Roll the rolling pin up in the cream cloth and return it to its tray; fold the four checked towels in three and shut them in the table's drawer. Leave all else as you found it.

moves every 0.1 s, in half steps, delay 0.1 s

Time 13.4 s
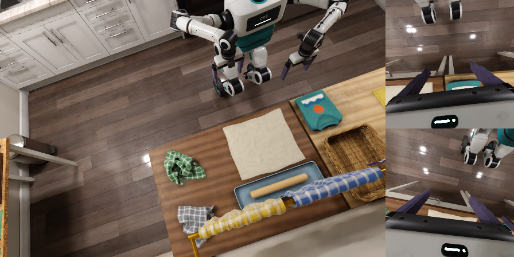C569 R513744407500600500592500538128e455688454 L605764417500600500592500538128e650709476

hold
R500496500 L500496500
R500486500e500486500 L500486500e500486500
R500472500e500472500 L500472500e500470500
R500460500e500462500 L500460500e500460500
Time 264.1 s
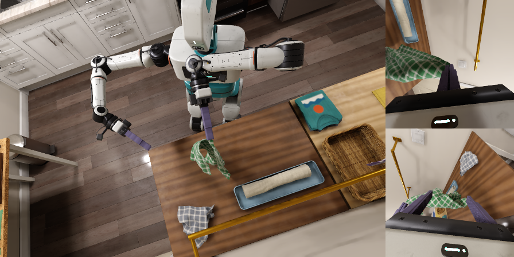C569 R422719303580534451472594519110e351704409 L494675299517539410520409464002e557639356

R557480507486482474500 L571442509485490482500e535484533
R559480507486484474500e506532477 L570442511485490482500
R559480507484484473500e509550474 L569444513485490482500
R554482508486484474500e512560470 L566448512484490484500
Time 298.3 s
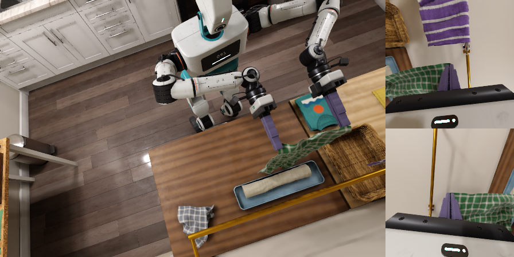C569 R549676287531521407493598520002e453656338 L604676306531521407507402480002e613667437

hold
hold
hold
hold
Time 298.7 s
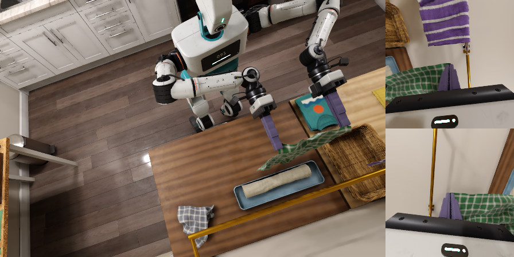C569 R549676287531521407493598520002e453655338 L604676306531521407507402480002e613667437

hold
hold
hold
hold
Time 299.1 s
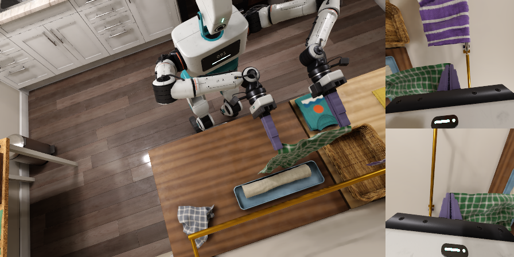C569 R549676287531521407493598520002e453655338 L604676306531521407507402480002e613667437

R506512502 L506512502
R509524503502500501500e512502502 L509524503502500501500
R509532503504500501500 L509532503504500501500
R504536506506500502500 L504536506506500502500
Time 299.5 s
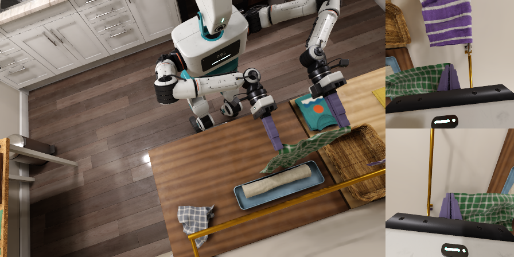C569 R550681288531523408493597522002e455656338 L606681306531523408507403478002e614669437

R494546523509500503500 L494544523509500503500
R485548544515500505500 L485550544515500505500
R481540555517500506500 L482540557517500506500
R480528559517502506500 L482528559519500506500
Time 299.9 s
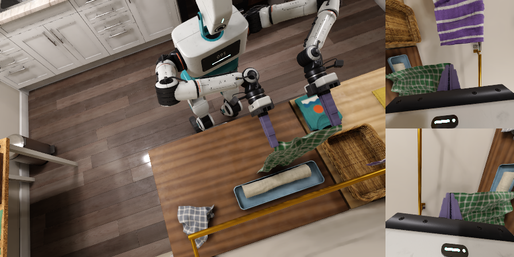C569 R548690296531533411489595531002e455657337 L603690314530532410510405469002e616670442

R480522559519502506500e499484510 L480522559519500506500e500484536
R481518561519500506500 L479518561519500506500
R480516563519500506500 L479518562521500507500
R479518562521500507500 L479520562523500508500
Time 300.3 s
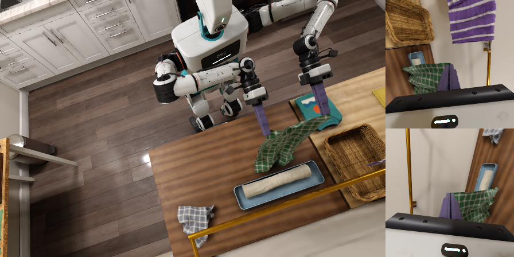C569 R543694309529546416485589543002e454655339 L598694328528546416515411456002e616668450

R478520564523500508500 L479518562523500508500
R478520564525500508500 L478518564523500508500
R480520565525502508500e502492507 L479522567525500507500e496490524
R480524565526502509500e504492508 L480524565527500507500e495490521
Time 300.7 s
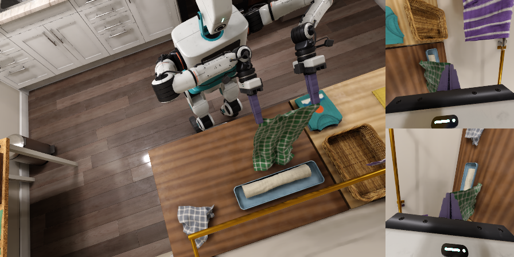C569 R538699323525561425481579558002e454653340 L594699342525561425519421442002e615667456

R480528565526500509500 L478528564526500509500e495492515
R481528561525500508500 L480528559525500508500
R487518538517500506500 L488516536517500506500
L495506513
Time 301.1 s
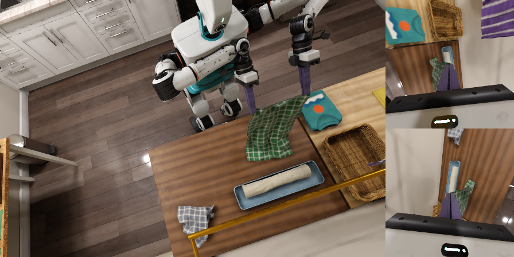C569 R535704335522574436476568570002e455653340 L590704354521574436523433430002e615666459

L500500500
hold
hold
hold
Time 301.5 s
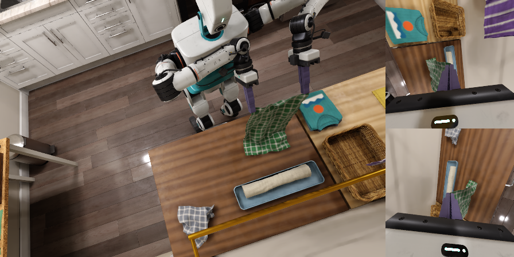C569 R535704335521574437476567570002e455653340 L590704354521574437523433429002e615666459

hold
hold
hold
hold
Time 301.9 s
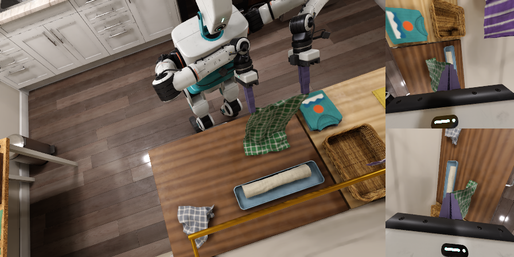C569 R535704335521574436476567570002e455653340 L590704354521574437523433429002e615666459

hold
hold
hold
hold
R490514509506504502500 L493514502506504502500
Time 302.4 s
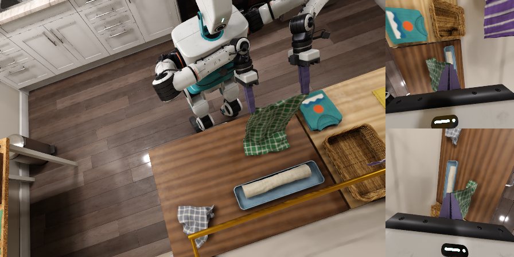C569 R535704335521574436476567570002e455653340 L590704354521574437523433430002e615666459

R481528519511508504500 L485528506511508504500
R479534524514510503500 L484534509514510503500
R480536527516510503500 L485536512514510503500
R482538528515510505500 L487540514514510503500
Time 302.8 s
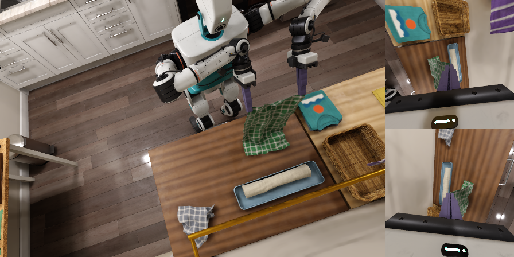C569 R531710339517579441479561577002e456655339 L587709355516579441520439423002e616667457

R486542529515510505500 L487542519515508505500
R489546532515506505500 L490544524515506505500
R490548535516502503500 L492548529516502503500e502504501
R491552537518500504500 L492554535518500504500e501504503
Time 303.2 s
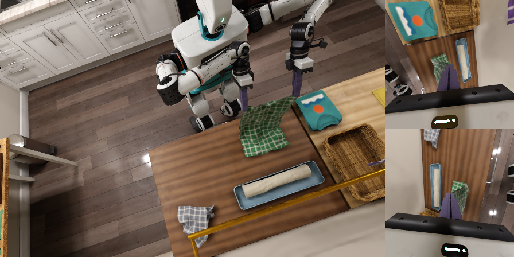C569 R528719346511586450482551584002e459659337 L584719359511586450518449416002e617669457

R491556537518500504500 L493554540518500504500
R493556538518500504500e510520491 L492556542518500504500
R493554538518500502500 L493554540518500504500
R493550540518500502500 L492550542518500502500
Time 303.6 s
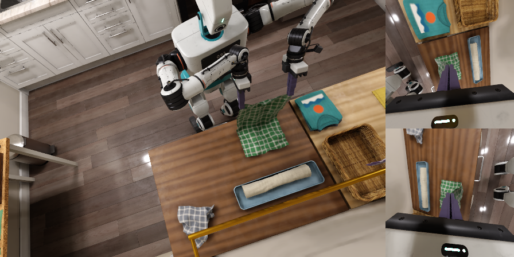C569 R526731354508592461481540590002e461664335 L583731368508592461519460410002e618672458

R492548542518500504500 L492548542518500502500
R491546544518500504500 L491548544520500505500
R491546544520500505500 L491546544520500505500
R492546542520500505500 L490544541518500504500e503504499
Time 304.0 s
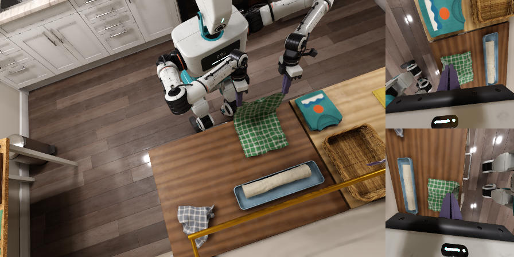C569 R524741363506596473480527594002e464670332 L581742377506596474520473406002e619674457

R491544539520500505500 L490544541518500504500
R491544537518500502500 L491544537520500505500
R492546535518500502500 L492546535520500505500
R493548532518500504500 L494548530516500503500
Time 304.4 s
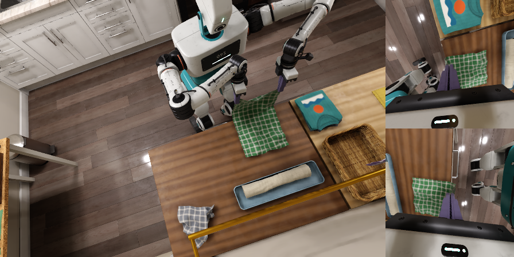C569 R522751372503599487479514597002e465677330 L579751386502599487521487403002e619676456

R495548528516500503500 L495548528514500503500
R496546524514500503500 L496546524514500503500
R497540516514500503500 L497540516514500503500
R500528500514500503500 L500528494514500503500e496494463
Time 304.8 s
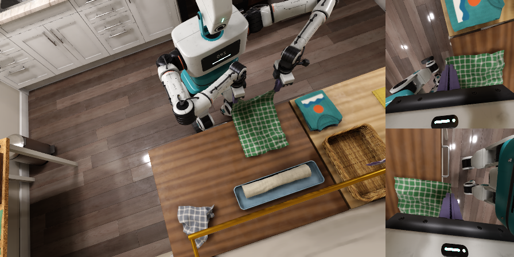C569 R521762378500600498479502598002e466686328 L578762391500600498521498402002e620679452

R503518484514500503500 L506518470514500503500
R506514470514500503500e476518490 L510514453514500503500
R507514462512500502500 L511514444512500502500
R507516462512500502500 L511516449510500501500
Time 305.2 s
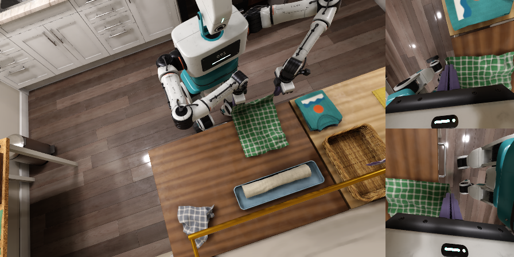C569 R522766373498600508479491597002e461690325 L579766384498600509521509403002e618678438

R507520462510500501500 L509520455510500501500
R509524461510500501500 L510524459509500503500
R510528459510500501500 L509528461509500503500
R507530460510500501500 L509530463508500501500e481514449
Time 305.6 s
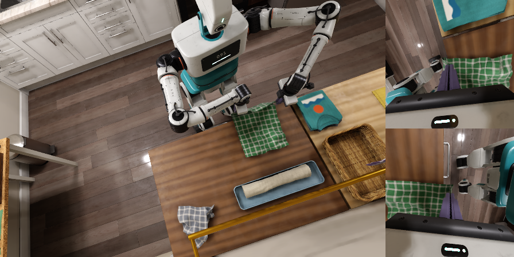C569 R524770365496599517479483596002e457697324 L581771375496598517521518404002e614681426

R507532462510500501500 L506530464508500501500e478514448
R507534467510500501500 L507532467510500501500
R507536468509500503500 L506536470510500501500
R506538470509500503500 L506540470510500501500
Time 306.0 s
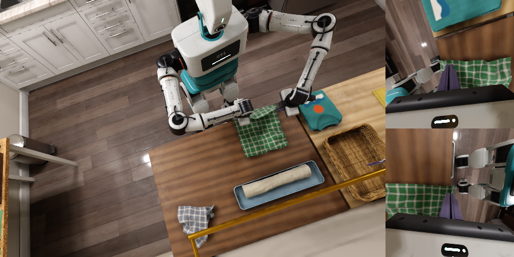C569 R525778357495597525479475595002e457703324 L583778367495597525520525405002e610686415

R505542474510500501500 L505542472509500503500
R506544477510502501500 L507544475509500503500
R505542479508502501500 L505542479508500501500
R503526486504500499500 L505526487504500499500
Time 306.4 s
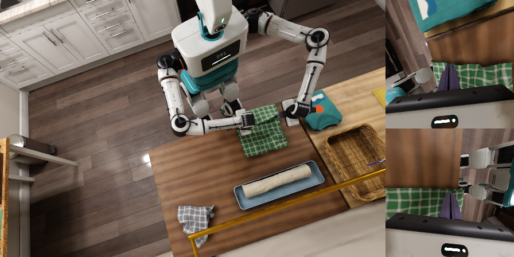C569 R527787351493594532481467592002e458710324 L584787361493594532520533408002e604695406

hold
R502500501500500500500 L500500500
hold
R500500500
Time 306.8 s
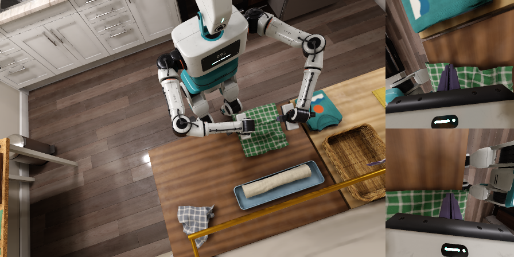C569 R527789350493594533480466592002e458711324 L584789360493594533520534408002e604696405

hold
hold
hold
hold
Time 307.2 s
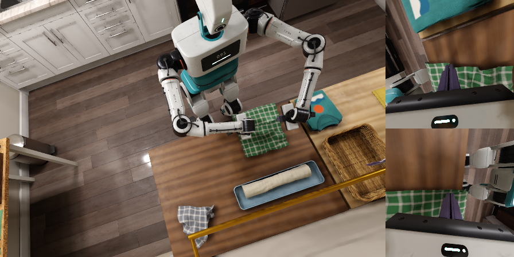C569 R527789350493594533480466592002e458711324 L584789360493594533520534408002e604695405

R500500500500500500510 L500500500500500500510
R500500500500500500509
hold
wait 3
R500500500500500500511 L500500500502500501510
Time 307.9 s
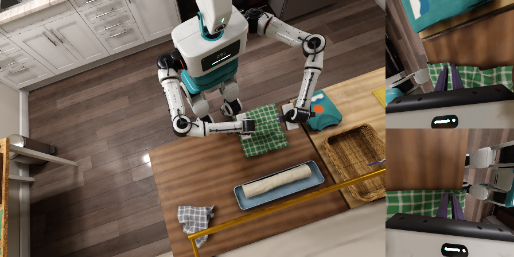C569 R527789350493594533480466592011e458711324 L584789360493594533520534408012e604695405

hold
hold
hold
hold
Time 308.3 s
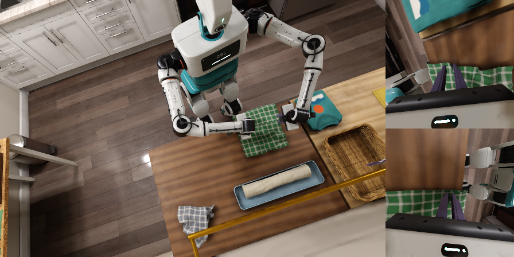C569 R527789350493594533480466592022e458711324 L584789360493594534520535408022e604696405

hold
L500500500498500499503
R503494492498500499500e504488499 L503494492496500499500
R503488484496500501504 L504488482494500498504
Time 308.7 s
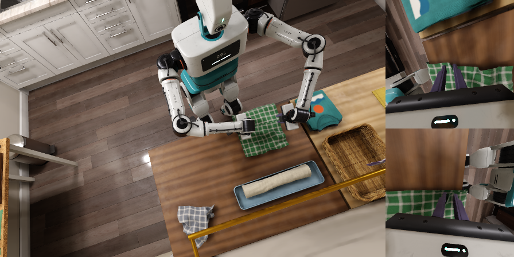C569 R527789349493594533480466592022e458710324 L585789360493594533520533408024e604695405

R505480472494500500500 L505480472494500500500
R506476464492500497509 L506476464492500499505e491488490
R509472455487496495500 L506472458489496496500e490480492
R514468448482492496514 L504468453483494494505e494476498
